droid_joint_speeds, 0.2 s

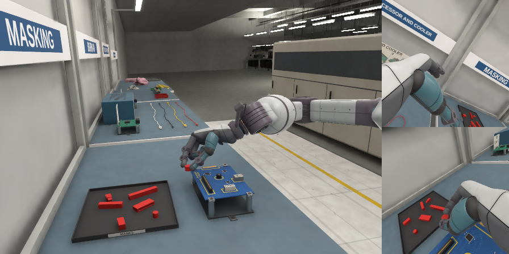R joints -10 79 50 125 36 -62 124, 685 -569 101, 72 26 -64, 34 -94 0, 4, tips 22 44 152, 23 81 154, 9 56 79. L joints 85 18 -7 125 53 -79 71, 713 39 357, 18 -92 -34, -96 -10 -26, 119, tips 21 13 152, 30 -130 154, 6 -130 154. Torso joints 286. Base. Camera 1048 144 434, -44 -86 -26, -88 47 -3

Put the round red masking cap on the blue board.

[0.00, -0.50, 0.25, 0.39, 0.32, 0.04, -0.66, 1.00, 0.000, 0.000, 0.000, 0.000, 0.000, 0.000, 0.000, 0.000, 0.000, 0.00, 0.00, 0.00, 0.00, 0.00, 0.00, 0.00, 0.00, 0.000, 0.000, 0.000, 0.000, 0.000, 0.000, 0.000, 0.000, 0.000, 0.001, 0.000, 0.000, 0.00]
